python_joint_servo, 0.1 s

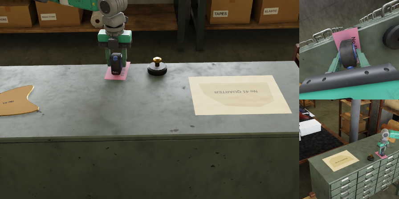R joints -76 55 100 112 -54 -95 -121, 398 81 35, 0 0 -100, 99 -12 0, 44. Torso joints 339. Base. Camera 508 -1096 728, 0 81 -59, 100 -1 -1
arm.servo_j([-1.322, 0.960, 1.747, 1.953, -0.944, -1.650, -2.115])
arm.gripper.move(0.044)
torso.move(0.339)
base.move(0.000, 0.000, 0.000)

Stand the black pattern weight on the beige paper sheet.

arm.servo_j([-1.321, 0.964, 1.738, 1.961, -0.951, -1.660, -2.118])
arm.gripper.move(0.058)
